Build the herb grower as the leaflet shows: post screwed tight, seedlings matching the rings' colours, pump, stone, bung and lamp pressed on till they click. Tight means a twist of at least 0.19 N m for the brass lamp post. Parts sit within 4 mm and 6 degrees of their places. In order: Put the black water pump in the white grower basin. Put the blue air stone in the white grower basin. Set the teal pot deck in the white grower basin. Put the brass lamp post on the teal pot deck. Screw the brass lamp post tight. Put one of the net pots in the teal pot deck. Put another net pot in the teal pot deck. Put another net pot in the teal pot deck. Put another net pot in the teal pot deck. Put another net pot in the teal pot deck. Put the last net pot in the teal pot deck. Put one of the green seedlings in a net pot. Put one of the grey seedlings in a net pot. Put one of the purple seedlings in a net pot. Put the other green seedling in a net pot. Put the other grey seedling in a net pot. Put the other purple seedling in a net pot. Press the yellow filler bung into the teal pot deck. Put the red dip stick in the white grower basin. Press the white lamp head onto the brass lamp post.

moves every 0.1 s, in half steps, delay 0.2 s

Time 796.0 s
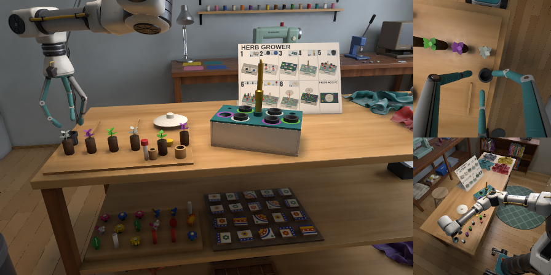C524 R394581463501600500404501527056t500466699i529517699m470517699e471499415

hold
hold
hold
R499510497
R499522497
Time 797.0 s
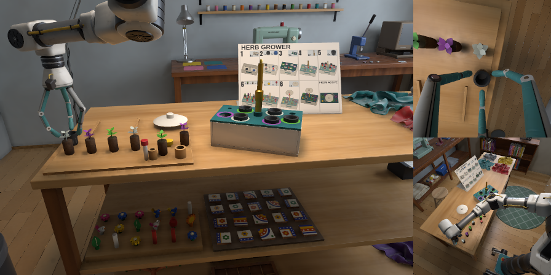C524 R393590464500600500404500527056t500466699i529517699m470517699e469503413

R499498497499500502500
hold
hold
R498500499t500503500i498499500m502499500
R497502501t500505500i496498500m504498500
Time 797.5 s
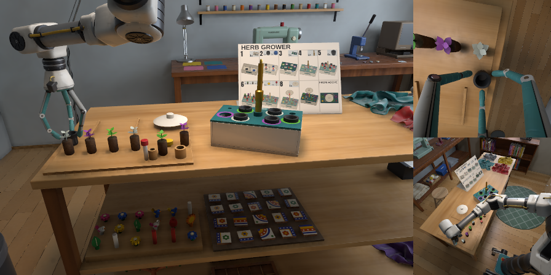C524 R393591464500600500404500527056t500466699i529517699m470517699e468503413

Rt500505500
R497502498t500505500i496498500m504498500
Rt500504500i497497500m504497500
R498498496i497498500m504497500
Rt500504499i496497499m504497499
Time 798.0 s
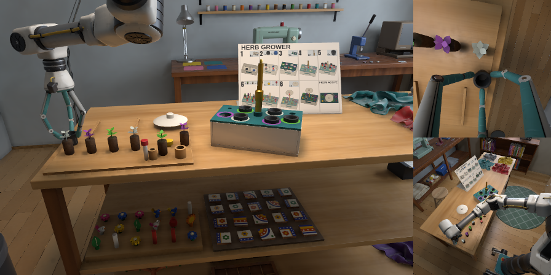C524 R392591464499600500404500527045t500473699i525515699m475515699e468504413

Rt500508498i491495498m509495498
Rt500509498i490494497m510495497
hold
Rt500507498
R499494497m509494497
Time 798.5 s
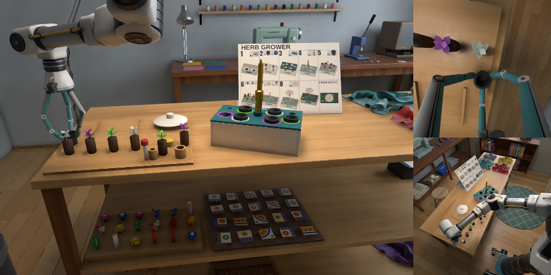C524 R392591464499600500404500527040t500475699i523514699m477514699e468504413

R501480498
R504462498
R522448501
R546444501
R581452503
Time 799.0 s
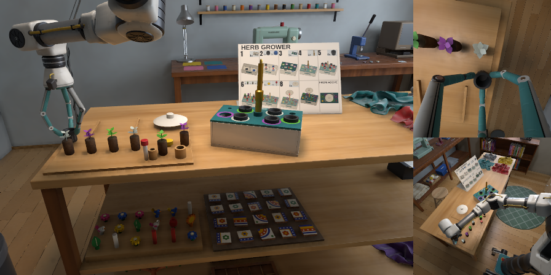C524 R393588464499600500404499527039t500475699i523513699m477513699e469503413

R606464504e600480498
R624474505
R629476505
R630476506
R631476504
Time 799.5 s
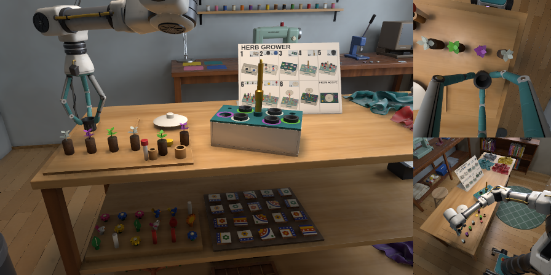C524 R412580465499600500404499527039t500475699i523513699m477513699e486499414

R630476506
R629478505e595474467
R629478505e591470467
R629478505
R631476504
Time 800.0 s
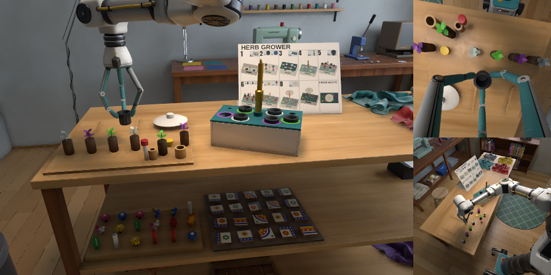C524 R441575467499600500404499527039t500475699i523513699m477513699e509495408

R630476506
R631476504499500497500
R629476505
R629476505
R629476505
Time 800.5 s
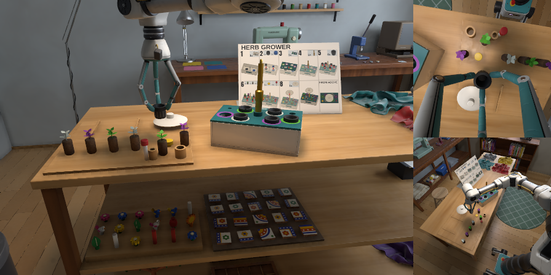C524 R469571468500600500404500527039t500475699i523513699m477513699e526489399

R630476506e554466458
R630476506
R630476506
R624480505
R611490504
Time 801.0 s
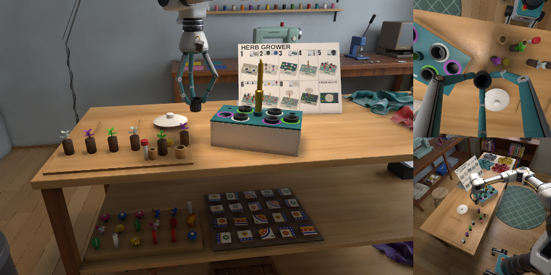C524 R497566470500600500404500527039t500475699i523513699m477513699e539483390

R589504503
R556520500
R529528498
R508522498
hold
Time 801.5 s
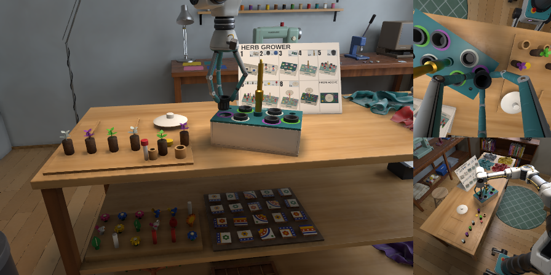C524 R517567471500600499404500527039t500475699i523513699m477513699e544480384

hold
hold
Rt500506499i489495497m508494498
R499498497
R499500497
R500504496502500501500
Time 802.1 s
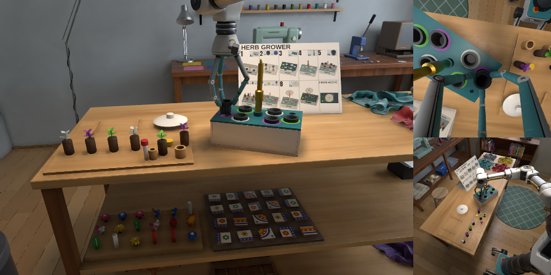C524 R518569471500600499404500527039t500475699i523514699m477513699e544481384

R499508497t500507498i491494497m510496497
R499510497
R499510497
R499510497
R498510496
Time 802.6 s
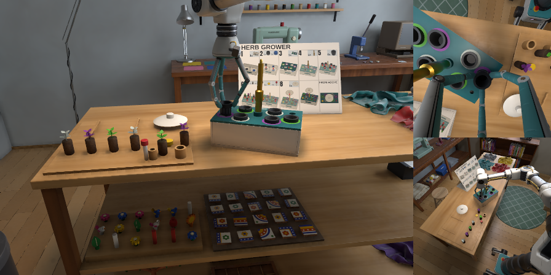C524 R518571471500600500404500527039t500475699i523514699m477513699e544482384

R497510498
R497510498
R498510499
R499510497
R499510497
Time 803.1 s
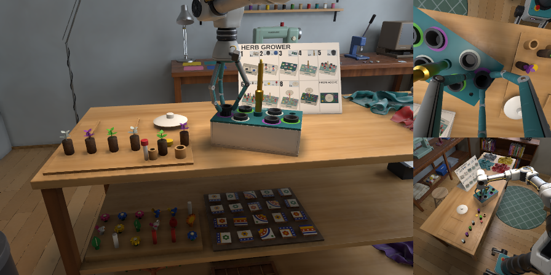C524 R518574471500600500404500527039t500475699i523514699m477514699e544483384

R498512496
R498512496
R498510496
hold
R499500497
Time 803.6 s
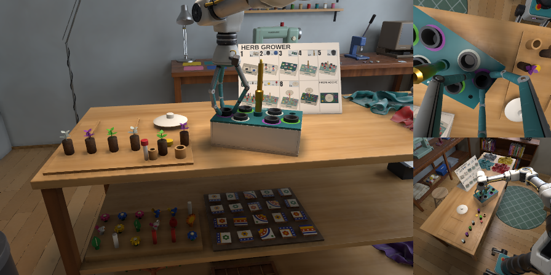C524 R518577471500600500404500527039t500475699i523514699m477514699e543484384

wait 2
Rt500503500i495497499m504497499
Rt500499500i500499500m500499500
Ri501500500m499500500
Rt500498500i501501500m499501500
Rt500498500i502501500m498501500
Rt500497500i503502500m497502500
Rt500496500i504502500m496503500
